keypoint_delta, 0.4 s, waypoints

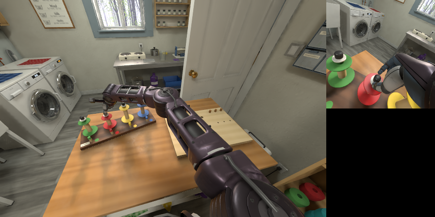R -333 413 468, -30 94 -16, -47 0 88, 13, tips 12 21 105, 13 57 106, 6 36 59, -8 33 51, -18 33 47. Base. Head -32 39. Camera 549, 0 64 77, 100 0 0

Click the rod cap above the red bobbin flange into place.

R527452473514501473486500526t500479500i500521500m500500503r500501504l501499501 B500500500 E500500
